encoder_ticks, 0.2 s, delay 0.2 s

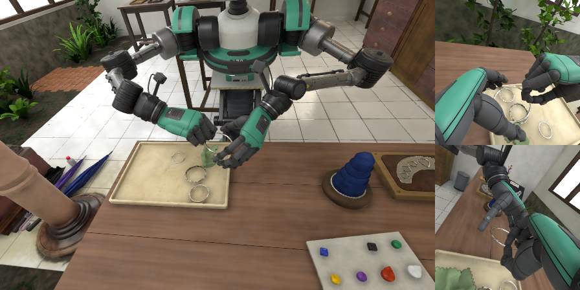R joints 93 47 -74 87 128 -58 -45, 568 -66 146, -6 39 -92, 25 90 36, 0, tips 17 40 106, 19 53 108, 6 45 63, -10 43 56, -22 42 51. L joints 84 45 -70 108 67 -41 85, 573 -27 141, -7 -81 -58, -100 2 9, 96, tips 15 9 124, 21 -102 125, 4 -103 125, -12 -104 122, -28 -102 104. Torso joints 162. Base. Camera 951 39 515, -70 -14 -70, -11 99 -9
3110,2585,1211,3035,3503,1382,1537,0,17,40,106,19,53,108,6,45,63,-10,43,56,-22,42,51,3004,2560,1247,3278,2806,1577,3014,96,15,9,124,21,-102,125,4,-103,125,-12,-104,122,-28,-102,104,162,0,0,2048

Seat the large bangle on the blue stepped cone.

3110,2585,1212,3035,3503,1382,1537,0,21,58,95,23,35,94,6,45,63,-11,43,56,-21,42,51,3000,2554,1245,3277,2795,1580,3021,93,15,5,124,21,-99,125,4,-100,125,-12,-101,122,-28,-101,104,162,0,0,2048
